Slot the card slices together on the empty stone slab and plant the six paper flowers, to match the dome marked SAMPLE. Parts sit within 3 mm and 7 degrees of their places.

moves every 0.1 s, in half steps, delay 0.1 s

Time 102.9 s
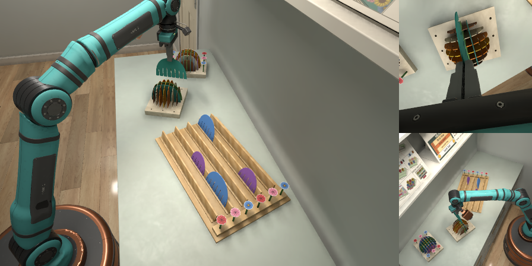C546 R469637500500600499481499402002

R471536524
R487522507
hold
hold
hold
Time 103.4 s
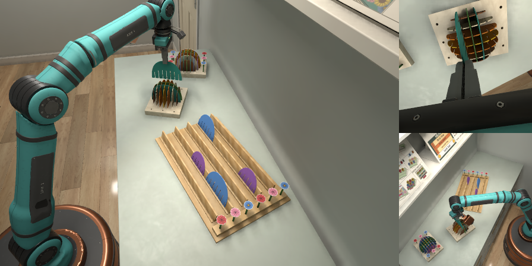C546 R465643504499600500485500401002

hold
R497506497
R497516497500498500500
R497532497
R499542496
R499552498
R499554498
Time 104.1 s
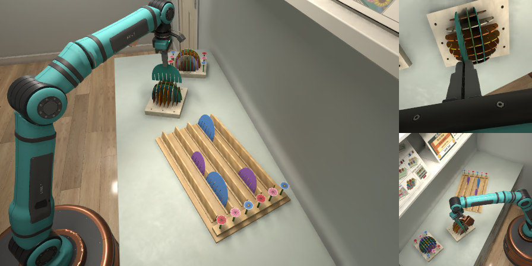C546 R464648504499600500486500401002

R498556499
R497554497
R497554497
R497552497
R498540499
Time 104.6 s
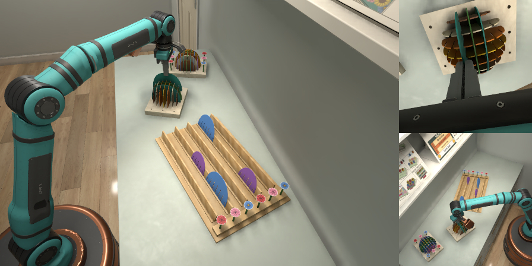C546 R465659504499600500486500401002

R499526498
hold
hold
R498498499
hold
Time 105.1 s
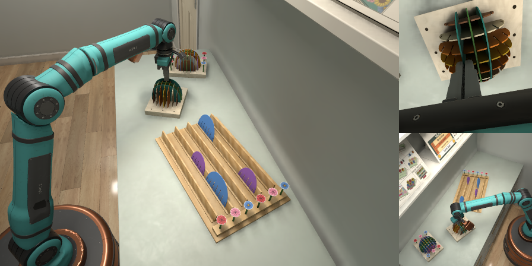C546 R465665504499600500486500401002

hold
hold
R499496498500500500510
R499496498500500500507
hold
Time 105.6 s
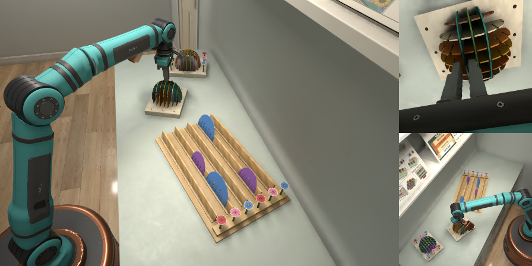C546 R465665504499600500486500401012

hold
hold
hold
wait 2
R500482494500502500500
R507466488500506500500
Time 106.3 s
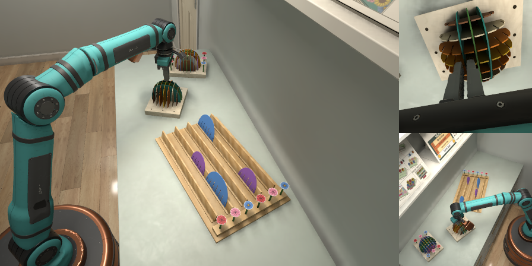C546 R465665504499600500486500401007

R526448464498516501500
R550442437498528501526
R572452413496538499500
R587468397494546502500
R591484391492548502500
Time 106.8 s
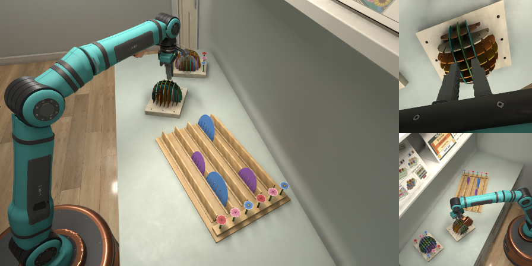C546 R471657497499600499474499404030

R593494391492550502500
R592496393494550502500
R590498394494552502500
R590498392495552503500
R591500391493550504500
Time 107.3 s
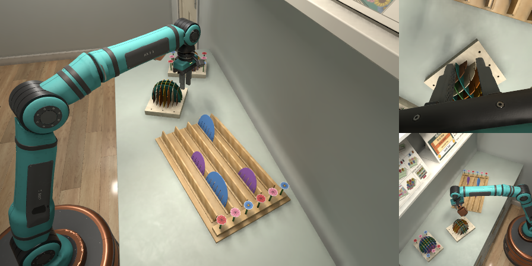C546 R490656476496600496443494418033

R591506389493550504500
R589514390495548503500
R579530401497544503500
R563544415497534503500
R539548442497522503500
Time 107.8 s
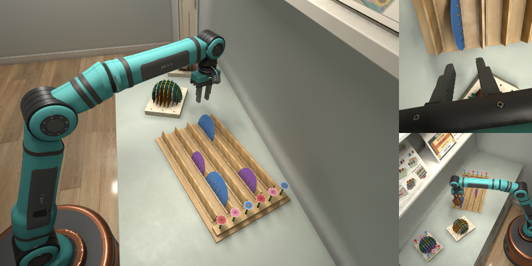C546 R508658454491599494418489443033

R520542466
R504526484
R500512492499500498500
hold
hold
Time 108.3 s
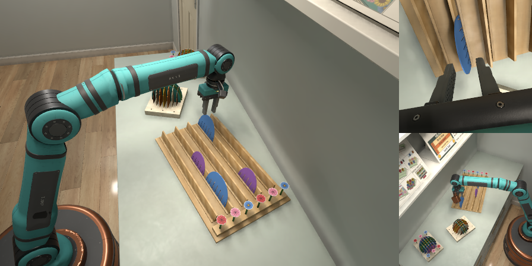C546 R513666447489599494414487451033

hold
R495512497
R493526496
R492536494
R493536496
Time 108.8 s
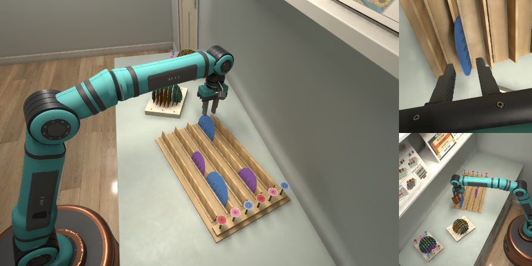C546 R513668447489599494414488451033

R495528495
R495520497
R497510497
hold
hold
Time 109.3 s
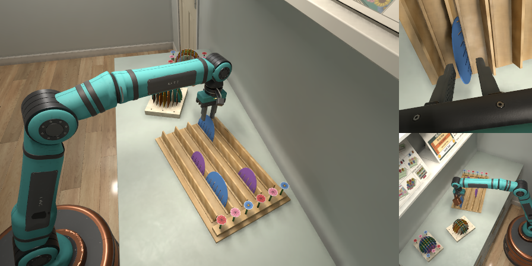C546 R512674446489599494414488451033

hold
R498498499500500500467
hold
hold
hold
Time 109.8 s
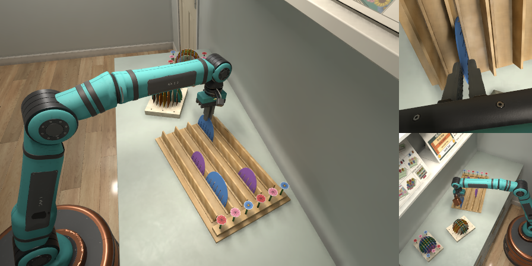C546 R512674446489599494414488451002

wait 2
R499482498
R502462499
R503428503
R501400510502498499500
R484384525501486498500
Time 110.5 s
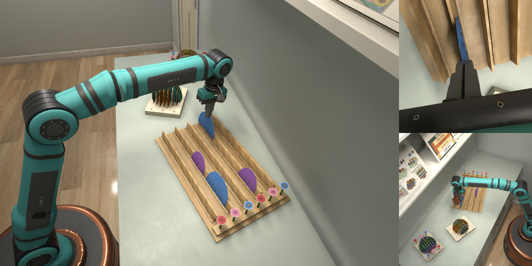C546 R513668447489599494414488451002

R462384543503470497500
R435400560503458495500
R417418571505452495500
R408438576505452495500
R404450577505450495500
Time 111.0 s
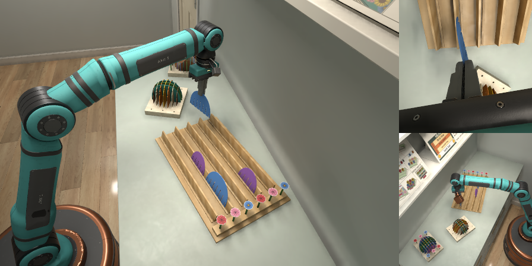C546 R503648457493600494426491433002

R404460575505450497500
R402468575505450497500
R400472576505450497500
R399474578507450496500
R395480581508450498500
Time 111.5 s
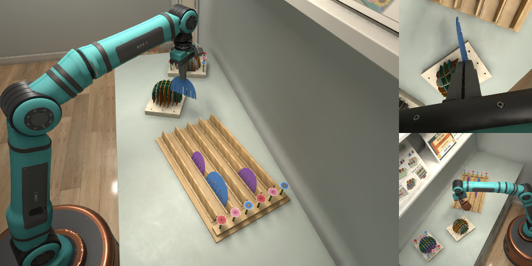C546 R484641473499600496454496411002

R394488584508452498500
R400508576506458500500
R413526564504466499500
R443536542504478501500
R469536523
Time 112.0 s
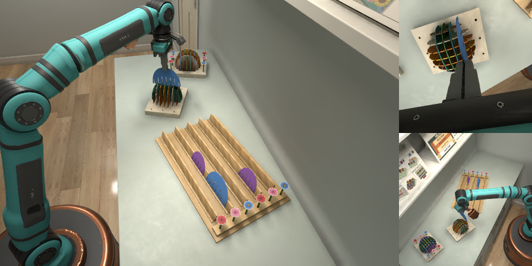C546 R465642488501600499482499402002

R487522507
hold
R496500499500500500500
hold
hold
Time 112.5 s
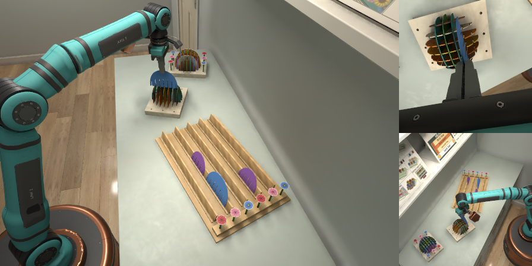C546 R462646490500600500485500401002

hold
R499506498
R499516498498500501500
R499534498
R498550499
R498560499
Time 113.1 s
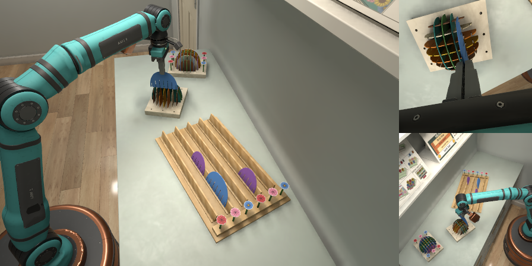C546 R463649490500600499485500401002

R497562497
R499562496
R497560497
R498546499
R498530499
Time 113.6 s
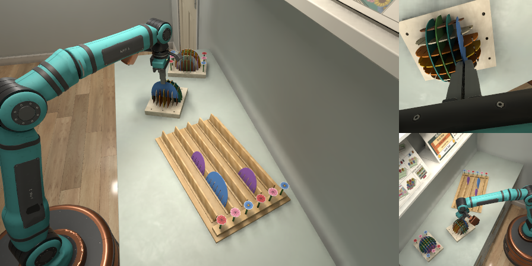C546 R463662490500600499485499401002

hold
hold
hold
hold
R499496498502500499510
R499496498502500499507
